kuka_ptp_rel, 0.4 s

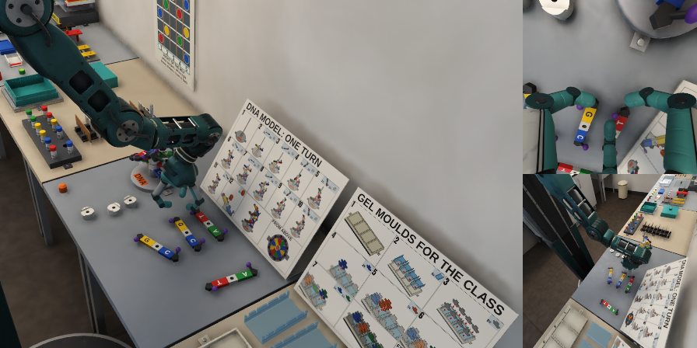R joints -7 23 50 11 -112 16, 413 59 34, 0 0 -100, 99 -15 0, 46, tips 0 -31 136, 27 16 137, -27 16 137. Torso joints 839. Base. Camera -91 -939 1016, 49 63 -61, 83 -56 8

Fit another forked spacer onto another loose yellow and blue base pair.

PTP_REL {A1 -1.00, A2 -13.90, A3 20.64, A4 13.02, A5 0.23, A6 22.50}
GRIP(46.3)
